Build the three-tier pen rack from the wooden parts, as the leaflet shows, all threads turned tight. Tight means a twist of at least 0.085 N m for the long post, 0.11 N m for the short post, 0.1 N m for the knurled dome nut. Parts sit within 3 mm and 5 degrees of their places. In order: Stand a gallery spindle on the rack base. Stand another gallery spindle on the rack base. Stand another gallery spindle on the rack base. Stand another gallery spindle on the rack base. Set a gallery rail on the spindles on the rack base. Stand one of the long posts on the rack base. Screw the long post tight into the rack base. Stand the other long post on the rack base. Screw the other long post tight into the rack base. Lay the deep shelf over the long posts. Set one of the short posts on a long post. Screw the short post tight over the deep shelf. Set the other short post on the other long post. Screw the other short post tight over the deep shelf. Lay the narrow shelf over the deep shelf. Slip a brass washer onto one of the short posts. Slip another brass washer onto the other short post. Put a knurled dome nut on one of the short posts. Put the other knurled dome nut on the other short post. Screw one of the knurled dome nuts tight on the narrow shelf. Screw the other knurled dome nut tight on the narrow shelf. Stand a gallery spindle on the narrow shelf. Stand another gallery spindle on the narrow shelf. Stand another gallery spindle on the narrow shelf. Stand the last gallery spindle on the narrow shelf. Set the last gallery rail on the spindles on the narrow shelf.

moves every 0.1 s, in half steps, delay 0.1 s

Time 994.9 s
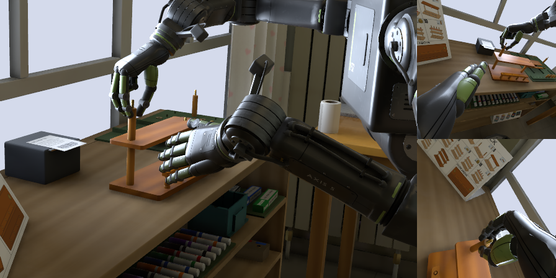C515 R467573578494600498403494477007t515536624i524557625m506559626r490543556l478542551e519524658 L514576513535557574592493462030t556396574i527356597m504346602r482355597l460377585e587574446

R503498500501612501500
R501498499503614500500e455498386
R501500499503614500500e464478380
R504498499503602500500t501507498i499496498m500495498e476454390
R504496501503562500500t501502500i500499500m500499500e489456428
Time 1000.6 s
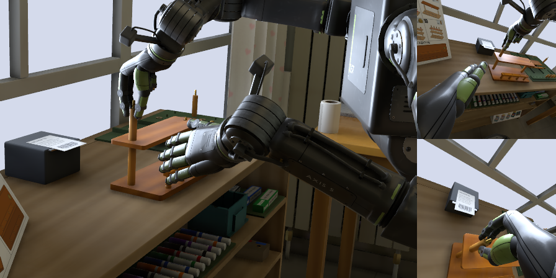C515 R467573578495600505434493575009t514535624i524559626m506559626r490543556l478542551e509518629 L514576513535557574592493462030t556396574i527356597m504346602r482355597l460377585e586574445

R500498506499420499500t500495500i500505500m500505500
R500498506500396497500t501491500i500509499m500509499r500500503l500499501
R499498507500390500500t501493500i500506499r500497506l501498505
R500498506500390500500t501496500m500504500r500498504l500498504
R500498506499392499500i499500500r500498506l501498506
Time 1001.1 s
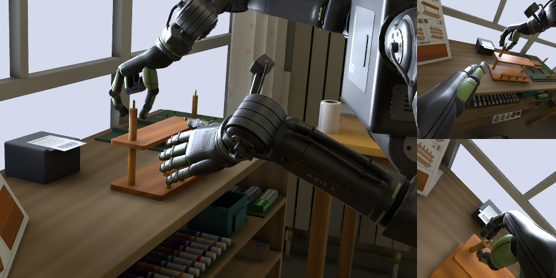C515 R467574578494600501400494497026t515527624i524567625m506568625r490541561l478540554e516516653 L514576513535557574592493462030t556396574i527356597m504346602r482355597l460377585e587574445

R500498506499402499500m500499500r500499505e539506569
R500498506497414500500l501500504
R499498504497422500500t500501500l500500502
R496498504497428500500
R496496504497430500500
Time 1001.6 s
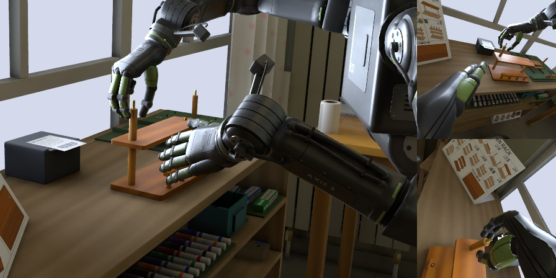C515 R466574579496600496437495423025t515527624i523567625m506567625r490540566l479539559e523518664 L514576513535557574592493462030t556396574i527356597m504346602r482355597l460377585e587574445

R497496503499432499500
R499498501500426500500e484562479 Le499500499
R500498500499418501500e477578463
R501500501499412499500
R500498503500402500500
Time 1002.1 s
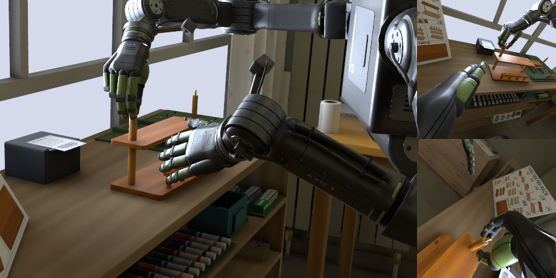C515 R466573579501600494505494400024t515527624i523567625m506567625r490540566l478539559e518532657 L514576513535557574592493462030t556396574i527356597m504346602r482355597l460377585e587574445

R500498500499406501500t500505500i500496500m500495500
R501496499499444501500
Ri500496500m500495500
R503496506503498500500t500504500i500496500m500495500
Rt500504500i500501500m500495500
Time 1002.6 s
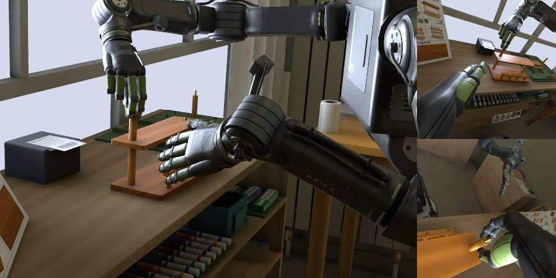C515 R466573579502600494539494408015t515532624i524563626m506561625r490540566l478539559e513533645 L514576513535557574592493462030t556396574i527356597m504346602r482355597l460377585e587574445

R501500501500500500500t500504500i500501500m500499500
R501500501t500504500
Rt499504500m500501499
Rt499505500
Rt500501499i500498499m500498499
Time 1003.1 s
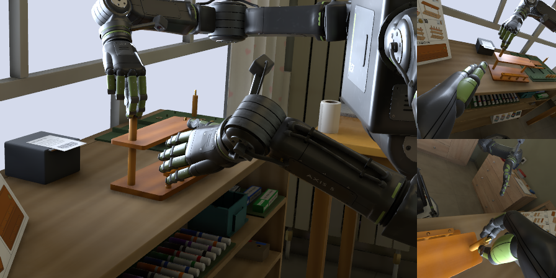C515 R466573579502600494539494408010t515538625i524564625m506561625r490540566l478539559e513533645 L514576513535557574592493462030t556396574i527356597m504346602r482355597l460377585e587574445

Rt501504498i499496499m500495499r500500499l500500499
Rt501507497i499495499m500494498r500500497l501500497
hold
Rr500500497l501501497
Rm500497499r500500497l501501497
hold
Rr500500497l500500498
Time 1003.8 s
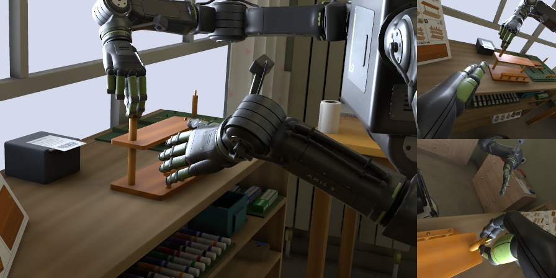C515 R466573579502600494539494408008t515538624i523563625m507559625r490540561l479540554e513533645 L514576513535557574592493462030t556396574i527356597m504346602r482355597l460377585e587574445

R503498503500514500500r500500497l500500498
R504498504501554501500
R507500507501588501500e542496589
R507498507499594501500r499501499l500501499e543476584
R507500507499588501500t502508498i500496499e535466562
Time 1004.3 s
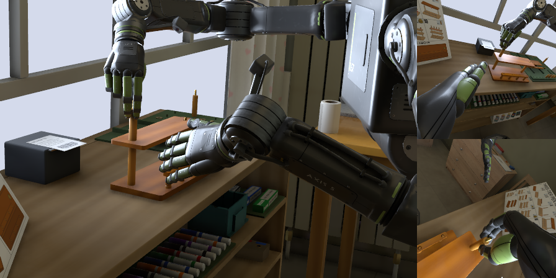C515 R466573580499600495488495401008t515538624i524563625m507559625r490540558l479540552e520531659 L514576513535557574592493462030t556396574i527356597m504346602r482355597l460377585e587574445

R507500504500582500500t502509497i499495498m499495498e527464544
R507500501500576500500t502509497r500501499l500501499e517466528
R507500501500572500500i499494498e509462511
R507500501501572501500r500501499
R508500500501576501500r500502499
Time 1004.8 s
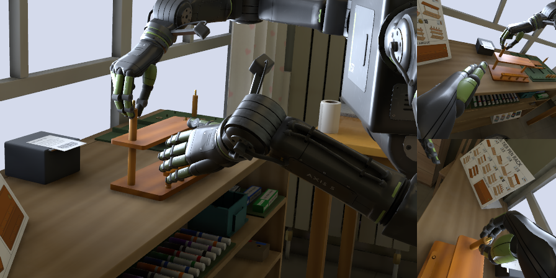C515 R468573580496600496427495432007t515540624i524564625m506559625r490541557l478542551e524522665 L514576513535557574592493462030t556396574i527356597m504346602r482355597l460377585e587574445

R507498499500578503500
R504498499501588501500e470486454
R506498497501600501500
R504498496503608503500
R503498494501610501500e452496392
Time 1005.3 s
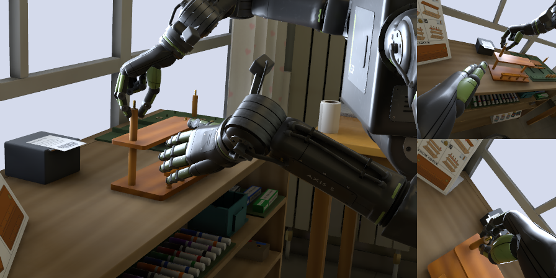C515 R469574579494600500401494509006t515540624i524564625m506558625r490543556l478542551e515520651 L514576513535557574592493462030t556396574i527356597m504346602r482355597l460377585e586574445

R501498496503610500500e459492384
R500498494503610500500t502507498e471470381
R501496496503578500500t501503499i499497499m500499499e484468408
Rt500499500i500501500m500501500
R501496504503476500500t500498500i500503500m500503500
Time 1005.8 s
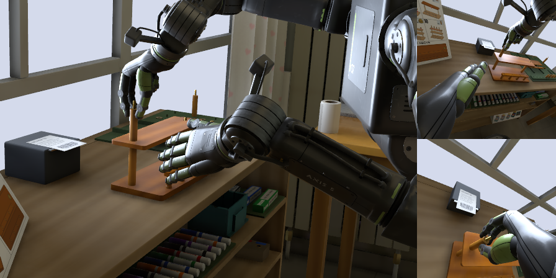C515 R469574577496600504433494574008t515539624i524564625m505559625r490543556l478542551e509515629 L514576513535557574592493462030t556396574i527356597m504346602r482355597l460377585e586574445

R499496507500426500500t500495500i500504500m500504500
R497498509500400500500t500490500i500506500m500507500r500498502l500499502e526482593
R499498507500392500500t500489500i500503500m501508500r500497504l500498505e535490602
R500498506499390499500t500492500i499498500m501504500r500498506l500499504
R499498504499390499500t500497500r500499504l500499502e545510594
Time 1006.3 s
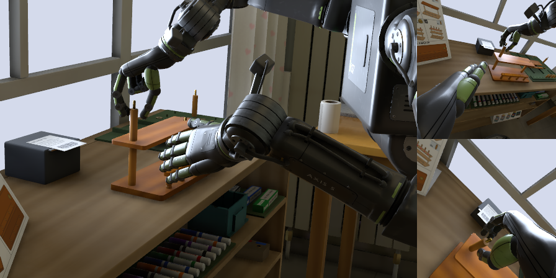C515 R468574578494600500400494499026t515527624i524569625m506567625r490540560l478540555e516513652 L514576513535557574592493462030t556396574i527356597m504346602r482355597l460377585e587574445

R497498506500400500500l500500502e539502569
R497498506499416499500r500500502e530492546
R499498504499426499500r500500502
R497496503497432500500r500500502l501500502
R499498504497434500500r500500502
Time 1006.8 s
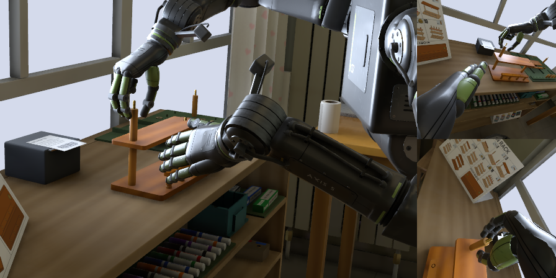C515 R467574579496600497429495429025t515527624i523566625m506567625r490540564l478540557e523514663 L514576513535557574592493462030t556396574i527356597m504346602r482355597l460377585e587574445

R499498504497436500500r500500502
R497498503500432500500r500500502l500500501e489560492
R499498501500424500500e479586476 Le500500500
R501498501499416499500e473590456
R499496501497406500500l500499501
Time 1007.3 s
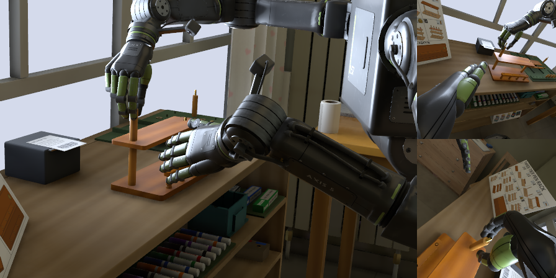C515 R466573579499600494488494401024t515527624i523566625m506567625r490540566l478540559e520530659 L514576513535557574592493462030t556396574i527356597m504346602r482355597l460377585e586574445

R500502500500396500500t500501500i500499500m500499500
R501496499500422500500t500503500i500496500m500496500
R503496500500466500500
Rt500503500i500496500m500496500
Rt500503500i500496500m500496500
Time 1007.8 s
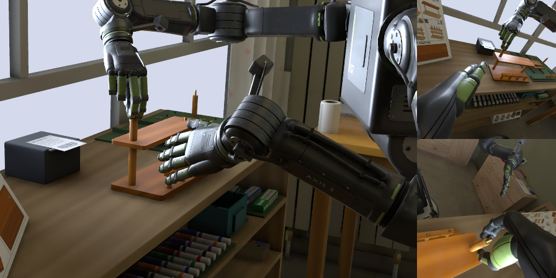C515 R467573579502600494539494408017t515530624i524563625m506562625r490540566l478539560e513533645 L514576513535557574592493462030t556396574i527356597m504346602r482355597l460377585e587574445

Ri501500500
Rt500503501i500501500m500501501
Rt500503501i500501500m500501500
Rt500504500
R501498501500498500500t500506500
